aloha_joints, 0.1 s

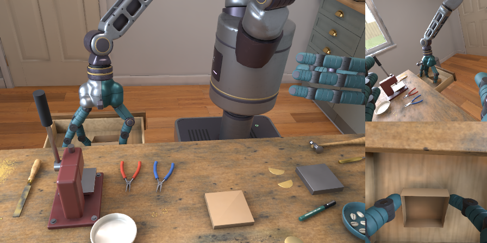R joints -48 88 -25 55 29 45 21, 674 438 689, 1 23 -97, 100 4 2, 96, tips 0 -65 232, 37 133 229, 0 58 234, -37 133 229. L joints 108 32 0 94 48 115 -89, 123 681 1078, 86 -51 -7, -50 -79 -34, 202, tips 0 120 232, 37 -117 234, 0 -117 234, -37 -117 234. Torso joints 33. Camera 559 1355 1425, -15 -80 -58, -99 14 6
[1.879, 0.554, -0.006, 1.640, 0.844, 2.009, -1.561, 1.00, 0.000, 0.120, 0.232, 0.037, -0.117, 0.234, 0.000, -0.117, 0.234, -0.037, -0.117, 0.234, -0.843, 1.544, -0.443, 0.966, 0.513, 0.783, 0.373, 0.47, 0.000, -0.065, 0.232, 0.037, 0.133, 0.229, 0.000, 0.058, 0.234, -0.037, 0.133, 0.229, 0.033]

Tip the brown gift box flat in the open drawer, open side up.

[1.878, 0.555, -0.005, 1.639, 0.843, 2.011, -1.561, 1.00, 0.000, 0.120, 0.232, 0.037, -0.117, 0.234, 0.000, -0.117, 0.234, -0.037, -0.117, 0.234, -0.827, 1.600, -0.438, 0.888, 0.510, 0.799, 0.386, 0.40, 0.000, -0.062, 0.232, 0.037, 0.132, 0.229, 0.000, 0.052, 0.234, -0.037, 0.132, 0.229, 0.033]
